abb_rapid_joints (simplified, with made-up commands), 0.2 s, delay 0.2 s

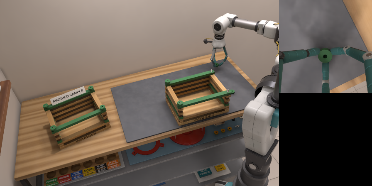R joints 87 75 -86 75 -91 87 -85, 525 -538 53, 0 0 -100, -9 -100 0, 23, tips 0 -19 199, 15 9 199, -15 9 199. Torso joints 312. Base. Camera -151 800 1144, 55 -50 -66, -74 -67 -11
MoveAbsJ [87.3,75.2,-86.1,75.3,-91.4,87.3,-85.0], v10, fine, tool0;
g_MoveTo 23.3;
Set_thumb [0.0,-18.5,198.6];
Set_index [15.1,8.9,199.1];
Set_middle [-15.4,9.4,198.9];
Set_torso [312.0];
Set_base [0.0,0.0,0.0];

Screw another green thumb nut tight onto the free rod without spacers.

MoveAbsJ [95.3,76.6,-84.8,89.3,-90.2,96.6,-111.9], v300, fine, tool0;
g_MoveTo 8.8;
Set_thumb [0.0,-8.0,195.4];
Set_index [1.2,0.7,193.3];
Set_middle [-1.4,1.4,193.3];
Set_base [0.1,-0.1,0.0];
